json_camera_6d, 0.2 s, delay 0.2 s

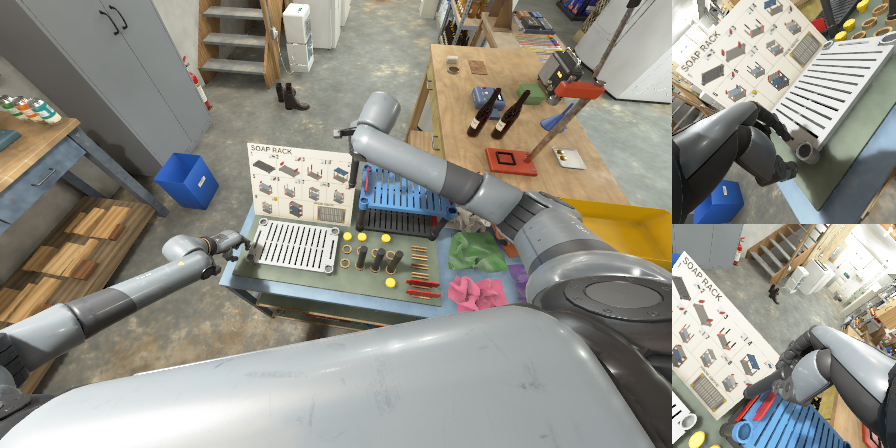R 60 -215 699, -1 52 86, -12 -85 51, 15, tips 16 30 123, 25 60 124, 6 62 125, -14 43 56. L -340 100 815, -1 51 86, -48 75 -45, 19, tips 16 -22 123, 26 -71 125, 6 -44 75, -13 -40 66. Base. Head -10 59. Camera 857, 0 -52 -86
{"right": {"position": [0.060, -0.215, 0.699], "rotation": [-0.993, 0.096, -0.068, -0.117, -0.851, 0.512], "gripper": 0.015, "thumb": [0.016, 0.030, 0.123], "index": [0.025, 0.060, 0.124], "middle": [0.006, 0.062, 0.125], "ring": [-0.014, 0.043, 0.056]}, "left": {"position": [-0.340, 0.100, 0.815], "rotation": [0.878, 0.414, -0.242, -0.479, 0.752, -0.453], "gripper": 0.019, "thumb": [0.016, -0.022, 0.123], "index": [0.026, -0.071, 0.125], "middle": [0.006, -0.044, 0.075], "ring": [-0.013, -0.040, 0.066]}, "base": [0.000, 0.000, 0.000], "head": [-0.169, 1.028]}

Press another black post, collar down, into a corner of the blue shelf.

{"right": {"position": [0.101, -0.301, 0.699], "rotation": [-0.993, 0.095, -0.069, -0.117, -0.854, 0.507], "gripper": 0.000, "thumb": [0.021, 0.063, 0.108], "index": [0.024, 0.043, 0.117], "middle": [0.006, 0.044, 0.116], "ring": [-0.013, 0.042, 0.057]}, "left": {"position": [-0.340, 0.100, 0.815], "rotation": [0.878, 0.414, -0.242, -0.479, 0.752, -0.453], "gripper": 0.019, "thumb": [0.016, -0.022, 0.123], "index": [0.025, -0.072, 0.125], "middle": [0.006, -0.044, 0.075], "ring": [-0.013, -0.040, 0.066]}, "base": [0.000, 0.000, 0.000], "head": [-0.166, 1.026]}
